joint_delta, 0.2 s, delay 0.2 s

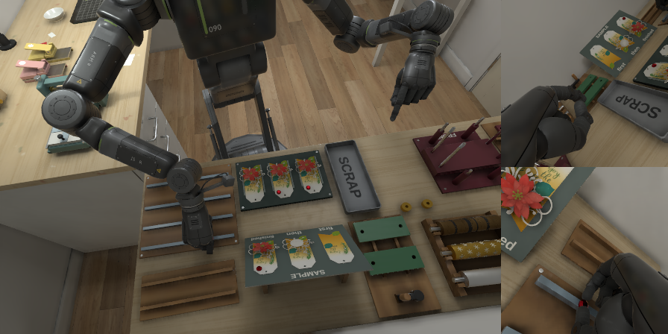R joints 69 43 -96 92 34 -57 79, 545 -223 8, 2 0 -100, 99 -16 2, 2, tips 18 34 106, 18 58 108, 7 43 69, -10 41 62, -21 40 56. L joints 1 38 31 114 74 -85 -32, 392 384 162, 23 -16 -96, -80 54 -28, 0, tips 33 -78 94, 29 -110 122, 6 -40 64, -10 -38 59, -22 -38 55. Torso joints 373. Base. Camera 786 -104 747, -50 6 -86, 28 96 -9

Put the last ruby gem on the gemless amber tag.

R511506506524509478498498t500501500i500497499m500500500r500500500l500500500 Lt500500500i500500500m500500500r500500500l500500500 B500500500
